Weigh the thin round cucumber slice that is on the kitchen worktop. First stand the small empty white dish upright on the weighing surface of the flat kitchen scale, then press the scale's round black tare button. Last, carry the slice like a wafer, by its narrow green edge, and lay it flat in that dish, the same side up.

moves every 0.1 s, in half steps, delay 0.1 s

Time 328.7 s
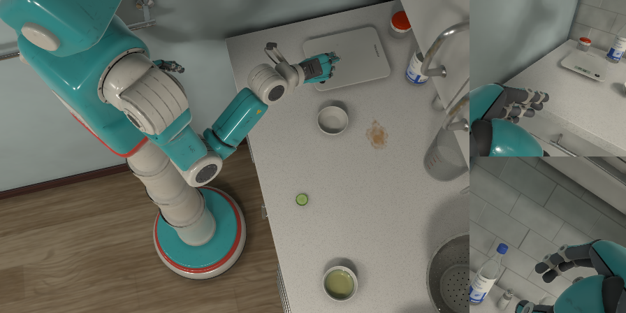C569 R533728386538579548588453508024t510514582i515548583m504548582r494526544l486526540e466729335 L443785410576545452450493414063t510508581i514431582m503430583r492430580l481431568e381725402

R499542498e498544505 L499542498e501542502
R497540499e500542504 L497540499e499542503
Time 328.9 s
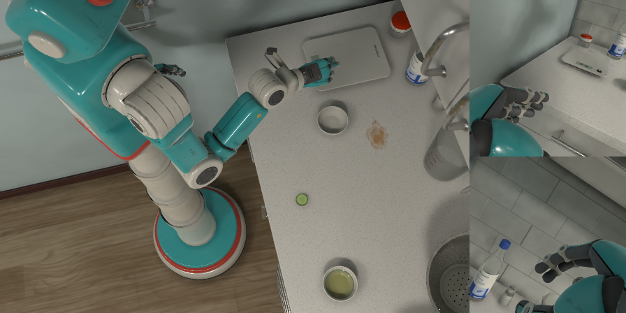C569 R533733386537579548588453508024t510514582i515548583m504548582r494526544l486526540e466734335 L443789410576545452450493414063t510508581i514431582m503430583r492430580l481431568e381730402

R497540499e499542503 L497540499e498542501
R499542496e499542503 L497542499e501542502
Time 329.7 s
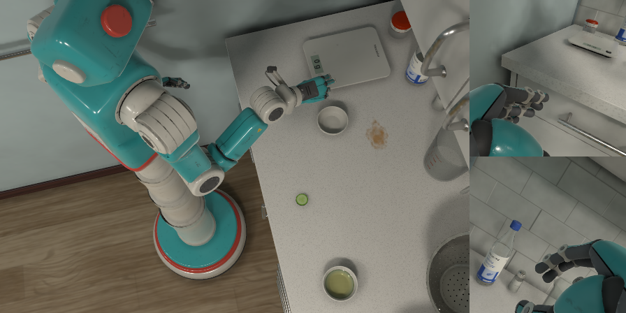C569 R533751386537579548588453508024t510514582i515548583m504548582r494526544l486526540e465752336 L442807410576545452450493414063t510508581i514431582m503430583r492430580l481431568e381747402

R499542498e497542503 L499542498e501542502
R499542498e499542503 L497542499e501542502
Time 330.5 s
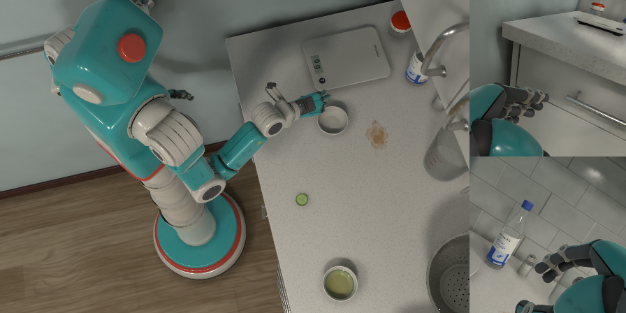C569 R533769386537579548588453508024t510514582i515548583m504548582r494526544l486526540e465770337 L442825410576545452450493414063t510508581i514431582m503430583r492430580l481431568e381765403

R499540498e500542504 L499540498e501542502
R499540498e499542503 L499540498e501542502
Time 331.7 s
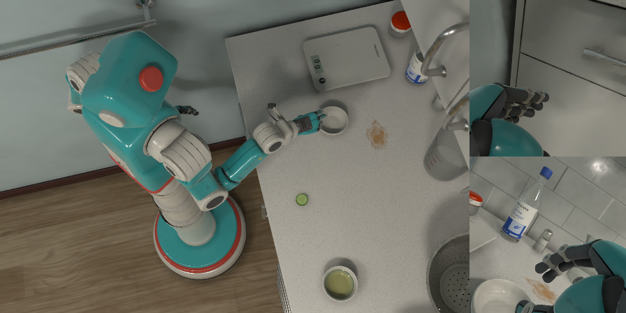C569 R533795386538579548588453508024t510514582i515548583m504548582r494526544l486526540e464798339 L442851410576545452450493414063t510508581i514431582m503430583r492430580l481431568e381792404

R499522498e502532506 L497522499e492528501
R499514498e500518504 L498514501e497516503
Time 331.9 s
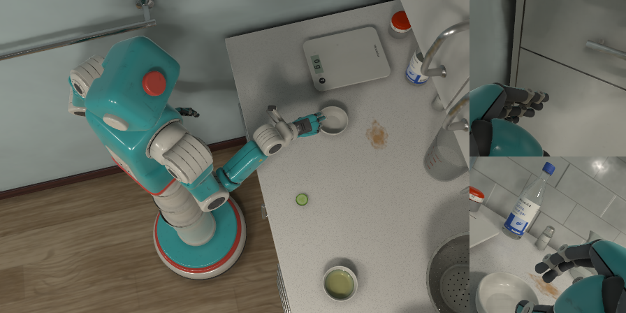C569 R533798386537579548588453508024t510514582i515548583m504548582r494526544l486526540e464802340 L442854410576545452450493414063t510508581i514431582m503430583r492430580l481431568e379795404

R499508496e497508503 Le501508502
Re499502503 L499502498
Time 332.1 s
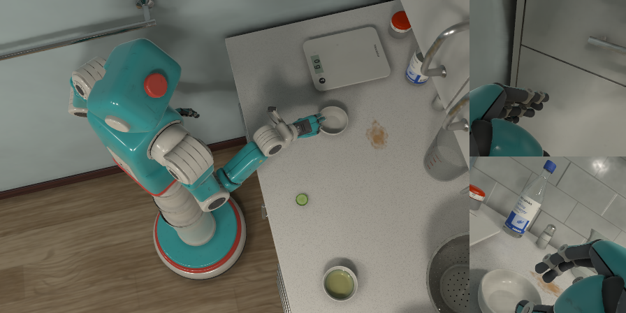C569 R533799386537579548588453508024t510514582i515548583m504548582r494526544l486526540e464802340 L442855410576545452450493414063t510508581i514431582m503430583r492430580l481431568e379796404

R497500499
hold
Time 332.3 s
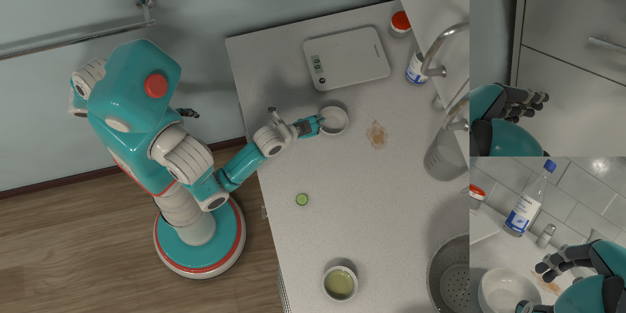C569 R533799386537579548588453508024t510514582i515548583m504548582r494526544l486526540e464802341 L442855410576545452450493414063t510508581i514431582m503430583r492430580l481431568e379796404

hold
R499502498
R503514501e503500492
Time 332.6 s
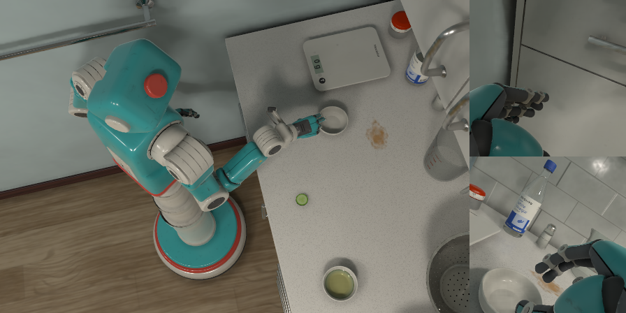C569 R533799386537579548588453508024t510514582i515548583m504548582r494526544l486526540e464802341 L442855410576545452450493414063t510508581i514431582m503430583r492430580l481431568e379796404

R506528504e507498485
R509540507500502500500e510498486
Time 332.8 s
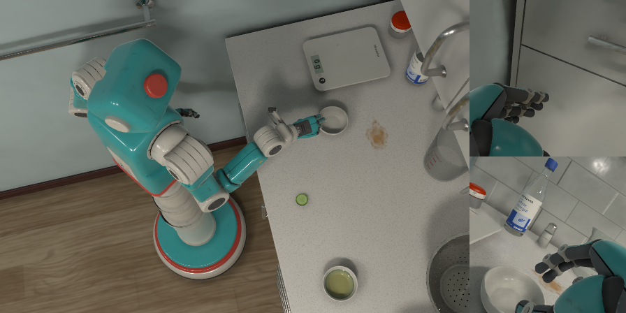C569 R534801387537579548588453508024t510514582i515548583m504548582r494526544l486526540e464802339 L442855410576545452450493414063t510508581i514431582m503430583r492430580l481431568e379796404

R511546511e509498490
R511544511e511498494
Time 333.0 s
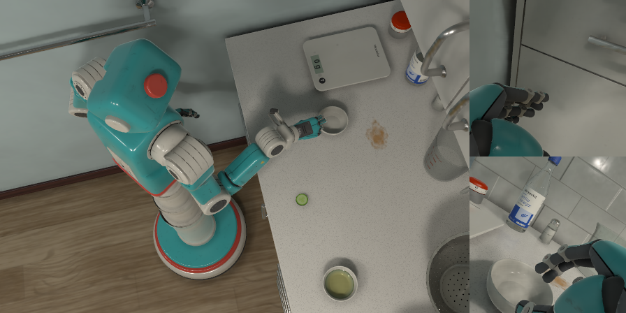C569 R535806388538579548588453508024t510514582i515548583m504548582r494526544l486526540e465802338 L442855410576545452450493414063t510508581i514431582m503430583r492430580l481431568e379796404

R510538509502500499500e511498494
R507532508e510500498
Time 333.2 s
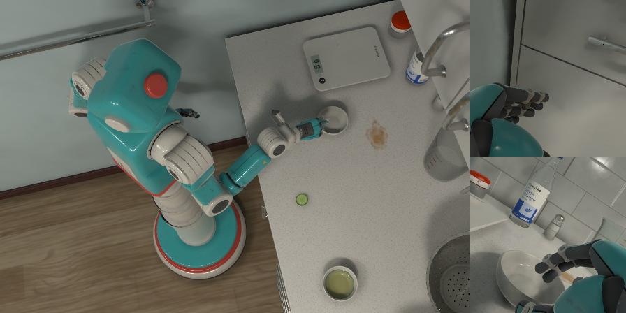C569 R536811389538579548588453507024t510514582i515548583m504548582r494526544l486526540e467802337 L442855410576545452450493414063t510508581i514431582m503430583r492430580l481431568e380796404

R505526507e507500502 L499500498
R501514504
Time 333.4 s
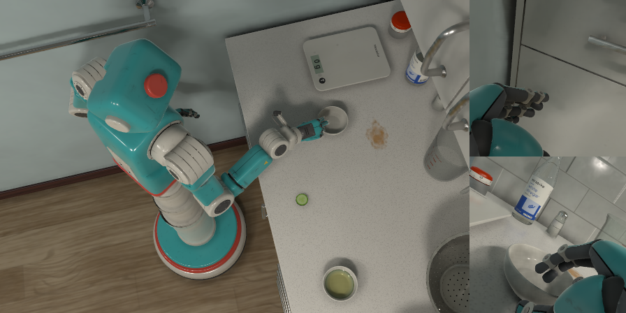C569 R537814390538579548588453507024t510514582i515548583m504548582r494526544l486526540e467802337 L442855410576545452450493414063t510508581i514431582m503430583r492430580l481431568e379796404

R500504500
hold
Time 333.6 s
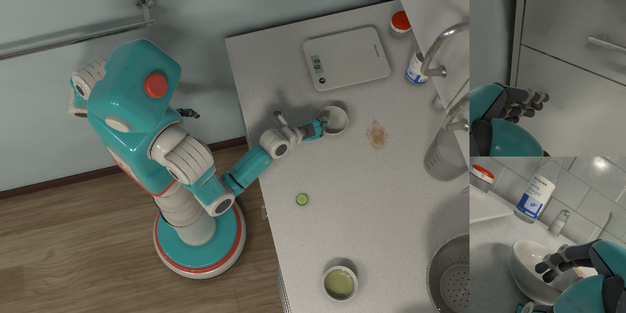C569 R537814391538579548588453507024t510514582i515548583m504548582r494526544l486526540e467802337 L442855410576545452450493414063t510508581i514431582m503430583r492430580l481431568e379796404

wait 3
R497498497
hold
R499500496
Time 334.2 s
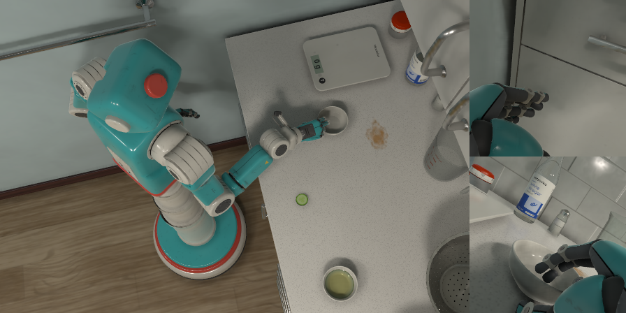C569 R537814390538579548588453507024t510514582i515548583m504548582r494526544l486526540e467802337 L442855410576545452450493414063t510508581i514431582m503430583r492430580l481431568e380796404

hold
hold
hold
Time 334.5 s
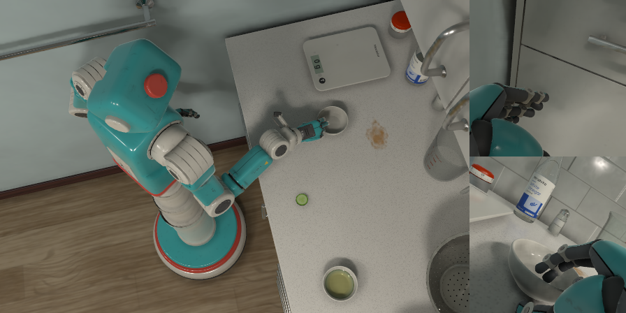C569 R537814390538579548588453507024t510514582i515548583m504548582r494526544l486526540e467802337 L442855410576545452450493414063t510508581i514431582m503430583r492430580l481431568e380796404

Rt500507500i500495500m500496501
hold
Rt500507500i500494500m500495500
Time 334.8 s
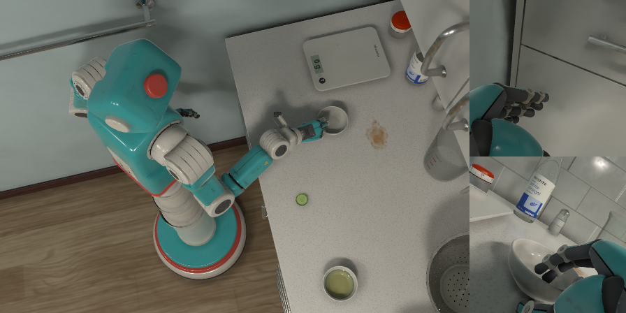C569 R537814390538579548588453507017t510519583i515545583m504545583r494526544l486526540e467802337 L442855410576545452450493414063t510508581i514431582m503430583r492430580l481431568e380796404

Rt500506500i500494500m500494500
Rt500506500i500494500m500494500
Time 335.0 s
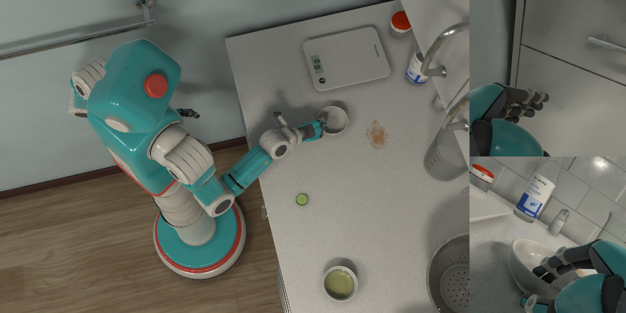C569 R537814390538579548588453507011t510522583i515542583m504542583r494526544l486526540e467802337 L442855410576545452450493414063t510508581i514431582m503430583r492430580l481431568e380796404

Rt500506500i500494500m500495500
Rt500507500i500495500m500494500
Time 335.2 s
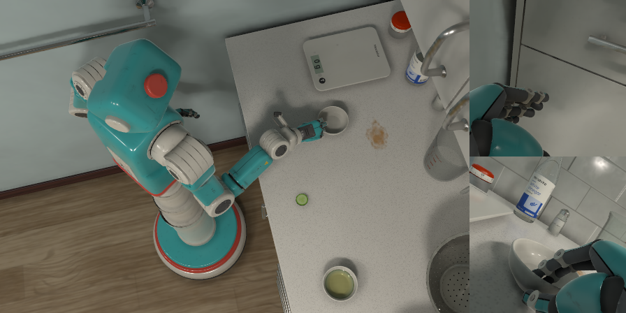C569 R537814390538579548588453507005t510524583i516539584m504539583r494526544l486526540e467802337 L442855410576545452450493414063t510508581i514431582m503430583r492430580l481431568e380796404

Rt500502499i500499499
Rt500510496i499495498m500496498r500500499l500500499
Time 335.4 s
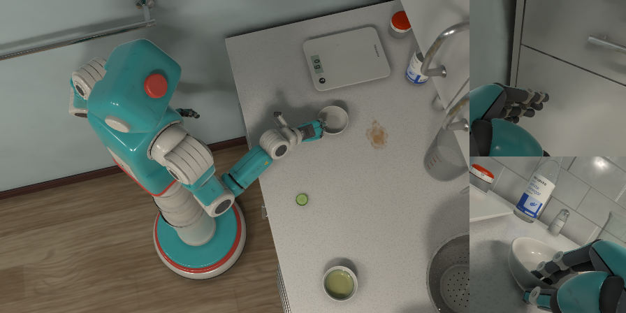C569 R537814390538579548588453507002t510526583i516538584m504537584r494526544l486526540e467802337 L442855410576545452450493414063t510508581i514431582m503430583r492430580l481431568e380796404

Rt501516493i498492497m499494496r500500498l500500498
Rt502520490i498490496m499492494
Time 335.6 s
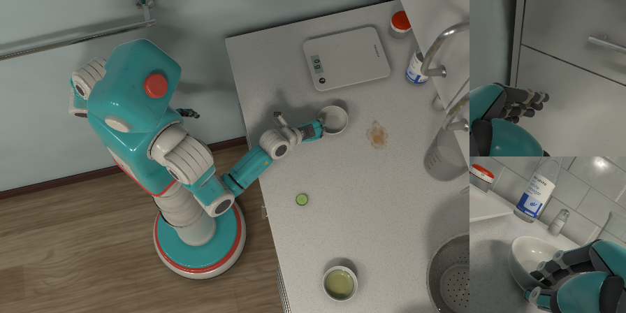C569 R537814390538579548588453507000t510528582i516538583m504537583r494526543l486526539e467802337 L442855410576545452450493414063t510508581i514431582m503430583r492430580l481431568e380796404

Rt502517492r500500498l501500498
R499492498t502518492i498489496m500490495r500500498
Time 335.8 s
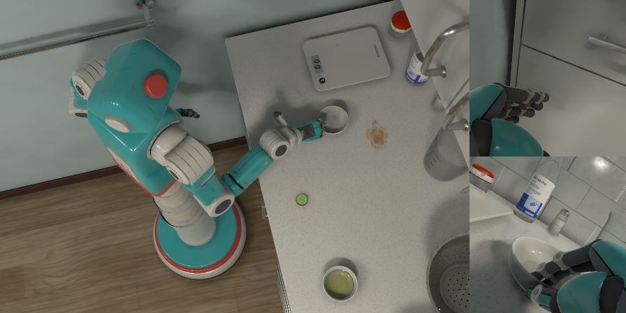C569 R537814390538579548588453507000t510528582i515537583m504537583r494526542l486526538e467802337 L442855410576545452450493414063t510508581i514431582m503430583r492430580l481431568e380796404

R497478499i498490496l501500498e515496488
R498464501m499491495r500500498e522494485
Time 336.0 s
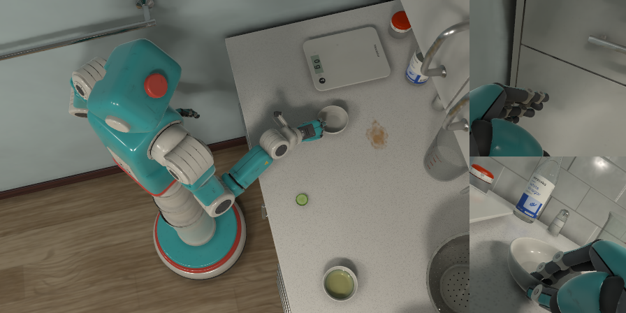C569 R537813390538579548588453507000t510528582i515536583m507537583r494526541l486526537e468802336 L442855410576545452450493414063t510508581i514431582m503430583r492430580l481431568e380796404

R500452504
R502452510
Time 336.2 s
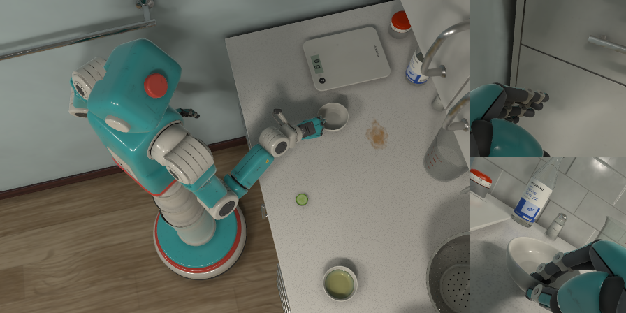C569 R537808391538579548588453507000t510528582i515536583m506537583r494526540l487526536e471801335 L442855410576545452450493414063t510508581i514431582m503430583r492430580l481431568e380796404

R503462514m497491495r500500498l500500498
R502474512
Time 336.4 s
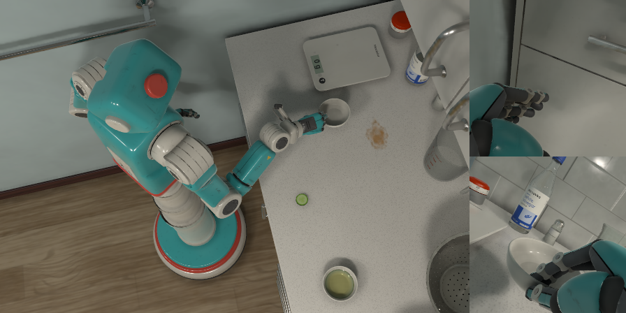C569 R538804392538579548588453507000t510528582i515536583m505537583r494526539l486526536e473801337 L442855410576545452450493414063t510508581i514431582m503430583r492430580l481431568e380796404

hold
hold
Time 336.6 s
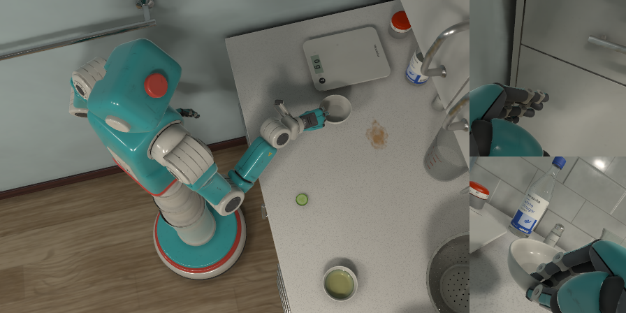C569 R538802393538579548588453507000t509527582i515536583m503537583r494526538l486526534e473801338 L442855410576545452450493414063t510508581i514431582m503430583r492430580l481431568e380796404

hold
R504496511500496500500
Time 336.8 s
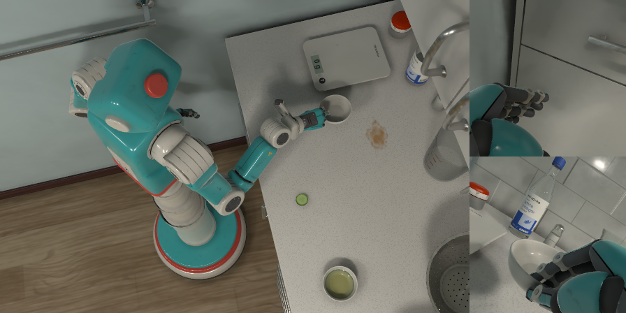C569 R538802393538579548588453507000t509527582i515536583m503537583r494526538l486526534e473801337 L442855410576545452450493414063t510508581i514431582m503430583r492430580l481431568e380796404

R509492531499494503500
R519490557498490505500
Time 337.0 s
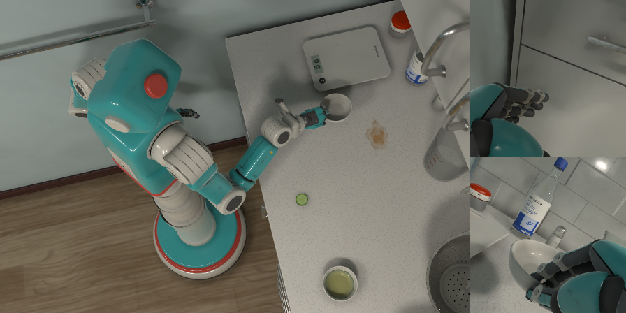C569 R539802396536579549588454509000t509527582i515537583m503537583r494526538l486526534e476800340 L442855410576545452450493414063t510508581i514431582m503430583r492430580l481431568e380796404

R526488580498486505500
R530490596500482506500
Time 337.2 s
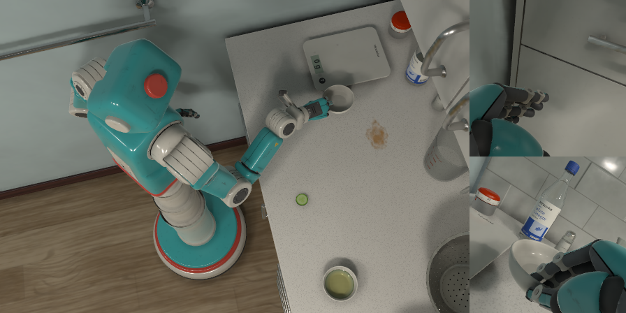C569 R542801404532581550589456514000t509527582i515537583m503537583r494526538l486526534e481798346 L442855410576545452450493414063t510508581i514431582m503430583r492430580l481431568e380796404

R529496600498480507500
R530506596498482507500
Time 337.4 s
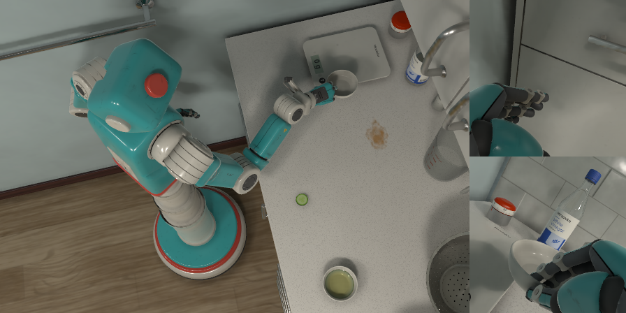C569 R544801413528581551589458519000t509527582i515537583m503537583r494526538l486526534e484796350 L443855410576545452450493414063t510508581i514431582m503430583r492430580l481431568e380796404

R526516584500484506500e545448562
R515526556500488504500e532460539
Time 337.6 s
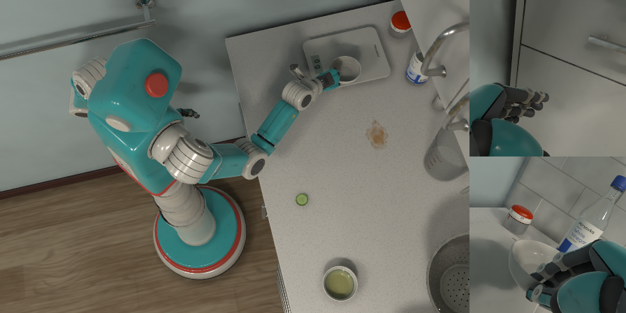C569 R548803425521583553588461526000t509527582i515537583m503537583r494526538l486526534e491789361 L442855410576545452450493414063t510508581i514431582m503430583r492430580l481431568e379796404

R507534523e515478522
R500532506
